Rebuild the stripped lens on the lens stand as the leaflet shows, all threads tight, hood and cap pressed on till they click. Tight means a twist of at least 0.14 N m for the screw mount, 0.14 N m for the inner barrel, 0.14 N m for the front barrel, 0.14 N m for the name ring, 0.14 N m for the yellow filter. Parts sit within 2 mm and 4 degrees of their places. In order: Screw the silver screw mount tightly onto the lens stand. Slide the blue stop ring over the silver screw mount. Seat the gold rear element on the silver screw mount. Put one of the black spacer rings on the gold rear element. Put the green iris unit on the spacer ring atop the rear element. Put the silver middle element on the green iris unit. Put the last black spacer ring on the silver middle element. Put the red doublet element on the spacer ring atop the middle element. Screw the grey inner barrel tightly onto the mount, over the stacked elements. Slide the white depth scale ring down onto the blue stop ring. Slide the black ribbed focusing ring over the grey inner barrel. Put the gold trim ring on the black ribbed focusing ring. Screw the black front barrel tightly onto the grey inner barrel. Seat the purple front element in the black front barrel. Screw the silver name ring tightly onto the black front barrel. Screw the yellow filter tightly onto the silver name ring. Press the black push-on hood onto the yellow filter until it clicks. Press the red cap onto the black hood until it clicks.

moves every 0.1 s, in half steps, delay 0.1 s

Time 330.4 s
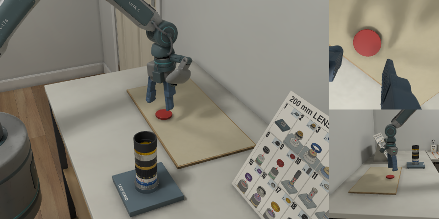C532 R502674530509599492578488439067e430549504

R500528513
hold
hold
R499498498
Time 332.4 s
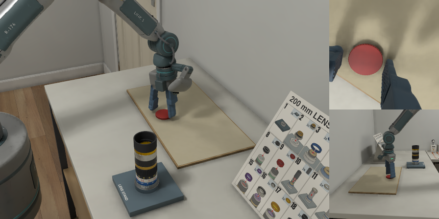C532 R504682533510599492579487440067e434555508

R497510500
R497508500
hold
hold
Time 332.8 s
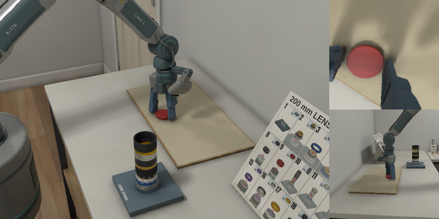C532 R504685533510599492579487440067e435556508

R499498498500500500476
hold
hold
hold
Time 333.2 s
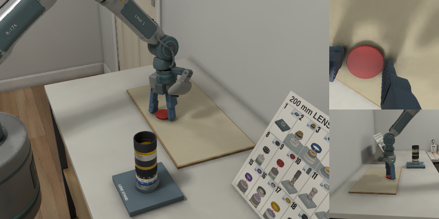C532 R504685533510599492579487440060e435556508

hold
hold
R499482498
R499466496
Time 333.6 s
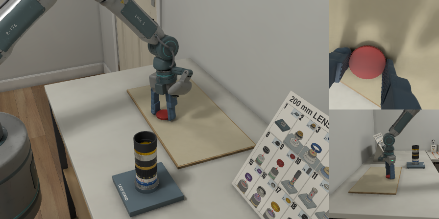C532 R504685533510599492579487440055e435556508

R496446483
R493438467
R490428443
R489426425
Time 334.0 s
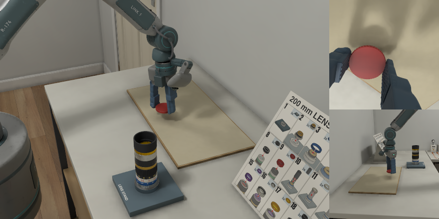C532 R504675529511599492579486440055e431550505

R487424408
R485426400
R483430394
R481434392
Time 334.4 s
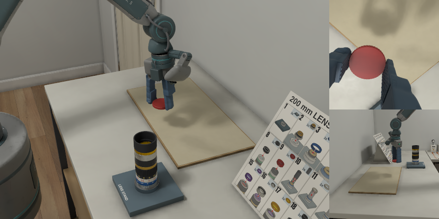C532 R502660511511599492579487440055e423540494

R483438391
R484440390
R483444388
R482448387500502500500
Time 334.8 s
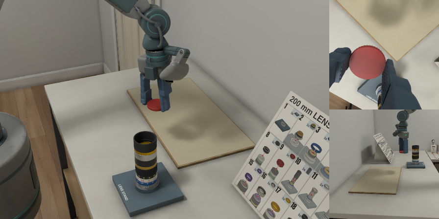C532 R499648488511599492579487440055e414533483

R480452385
R482456384
R482462387
R483470391
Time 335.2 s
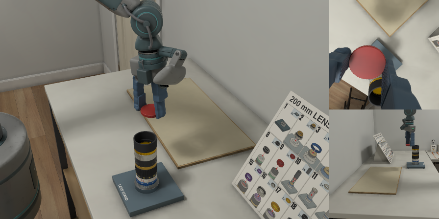C532 R496639465511599493578487439055e406529474

R483484404
R488496421
R491512447
R495520470
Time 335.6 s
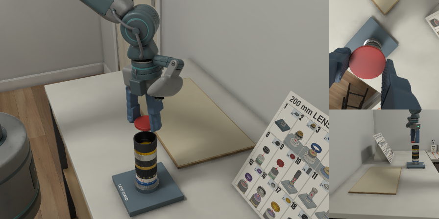C532 R493637447510599493578487439055e404528467

R497516490
hold
hold
hold
